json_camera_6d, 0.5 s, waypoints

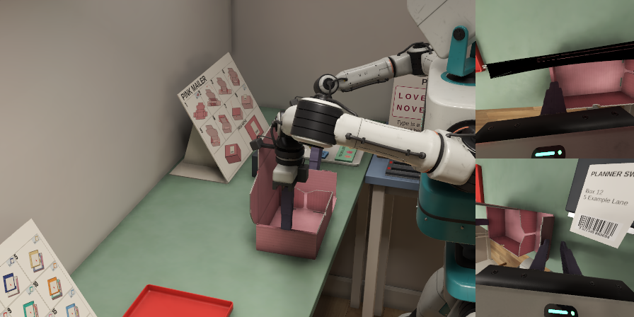R 217 44 1975, -15 98 -9, 25 13 96, 29. L 119 159 1674, -1 92 39, 29 -37 88, 0. Base. Camera 969, -1 -90 -44
{"right": {"position": [0.217, 0.044, 1.975], "rotation": [-0.957, -0.121, 0.266, 0.250, 0.129, 0.960], "gripper": 0.029}, "left": {"position": [0.119, 0.159, 1.674], "rotation": [-0.956, -0.121, 0.267, 0.293, -0.368, 0.882], "gripper": 0.000}, "base": [0.000, 0.000, 0.000]}

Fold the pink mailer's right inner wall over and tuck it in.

{"right": {"position": [0.212, 0.040, 1.960], "rotation": [-0.956, -0.119, 0.267, 0.245, 0.167, 0.955], "gripper": 0.072}, "left": {"position": [0.119, 0.166, 1.679], "rotation": [-0.956, -0.119, 0.270, 0.295, -0.374, 0.879], "gripper": 0.000}, "base": [0.000, 0.000, 0.000]}
